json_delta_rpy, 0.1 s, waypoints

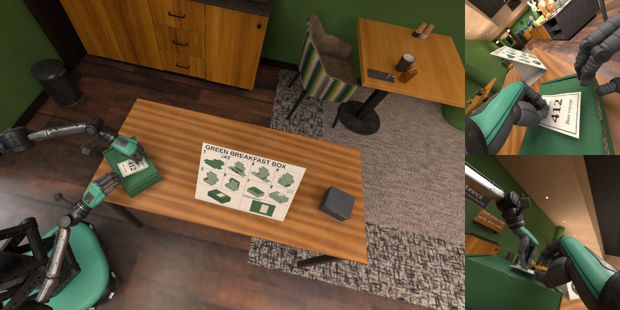R 556 -4 117, 86 30 -42, 45 -5 89, 20, tips 16 29 125, 21 64 125, 4 64 126, -13 65 121, -28 67 110. L 667 33 91, 12 -18 -98, -53 82 -22, 0, tips 14 -45 123, 22 -52 126, 4 -50 125, -13 -51 122, -27 -53 109. Base. Camera 664 -568 1065, 35 34 -87, 80 -59 9

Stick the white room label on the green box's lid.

{"right": {"position": {"x": -16.8, "y": -54.6, "z": 14.7}, "rotation": {"roll": 0.1, "pitch": 0.0, "yaw": 0.3}, "grip": 0.20, "thumb": {"thumb_x": 0.1, "thumb_y": -1.0, "thumb_z": -0.9}, "index": {"index_x": 0.0, "index_y": 0.6, "index_z": 0.4}, "middle": {"middle_x": 0.0, "middle_y": 0.5, "middle_z": -0.2}, "ring": {"ring_x": 0.0, "ring_y": 0.1, "ring_z": 0.0}, "little": {"little_x": 0.1, "little_y": 0.1, "little_z": 0.0}}, "left": {"position": {"x": -26.2, "y": -0.6, "z": -4.9}, "rotation": {"roll": 0.0, "pitch": 0.4, "yaw": 0.2}, "thumb": {"thumb_x": 2.2, "thumb_y": -5.8, "thumb_z": -2.9}, "index": {"index_x": -1.0, "index_y": 7.7, "index_z": -3.2}, "middle": {"middle_x": 0.5, "middle_y": 1.9, "middle_z": -0.8}, "ring": {"ring_x": 0.1, "ring_y": -0.8, "ring_z": -0.1}, "little": {"little_x": 0.0, "little_y": -0.2, "little_z": 0.0}}, "base": {"forward": -0.2, "left": -0.1, "turn_left": 0.0}}
